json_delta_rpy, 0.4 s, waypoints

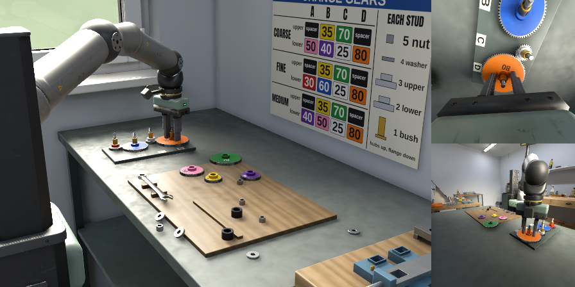R 502 -539 35, 0 0 -100, 95 33 0, 33. Base. Camera -875 54 506, 84 -45 -32, -48 -88 -1

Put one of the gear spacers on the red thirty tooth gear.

{"arm": {"position": {"x": -0.4, "y": 0.4, "z": 19.7}, "rotation": {"roll": 0.1, "pitch": 0.1, "yaw": 0.0}}}
